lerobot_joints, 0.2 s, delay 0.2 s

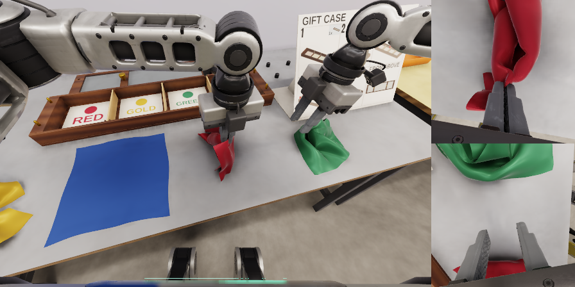R joints 104 56 -104 108 105 -79 -55, 416 -212 113, -4 17 -99, -97 -26 0, 34. L joints 93 11 -91 103 90 -90 -74, 369 -25 107, 5 1 -100, 26 -97 0, 2. Torso joints 327. Base. Head 0 52. Camera 115 0 413, 61 0 -79, 0 -100 0
{"right_j1.pos": 103.9, "right_j2.pos": 55.8, "right_j3.pos": -104.0, "right_j4.pos": 108.1, "right_j5.pos": 104.7, "right_j6.pos": -79.4, "right_j7.pos": -55.0, "right_grip.pos": 31, "left_j1.pos": 93.5, "left_j2.pos": 11.2, "left_j3.pos": -90.7, "left_j4.pos": 102.5, "left_j5.pos": 90.4, "left_j6.pos": -90.0, "left_j7.pos": -73.8, "left_grip.pos": 2, "t1.pos": 327.1, "forward.pos": 0.0, "left.pos": 0.0, "turn_left.pos": 0.0, "pan.pos": 0.0, "tilt.pos": 52.1}

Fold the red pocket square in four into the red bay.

{"right_j1.pos": 103.9, "right_j2.pos": 55.8, "right_j3.pos": -104.0, "right_j4.pos": 108.1, "right_j5.pos": 104.7, "right_j6.pos": -79.4, "right_j7.pos": -55.0, "right_grip.pos": 31, "left_j1.pos": 89.5, "left_j2.pos": 9.3, "left_j3.pos": -93.5, "left_j4.pos": 107.7, "left_j5.pos": 86.7, "left_j6.pos": -87.2, "left_j7.pos": -66.6, "left_grip.pos": 4, "t1.pos": 327.1, "forward.pos": 0.0, "left.pos": 0.0, "turn_left.pos": 0.0, "pan.pos": 0.2, "tilt.pos": 52.0}
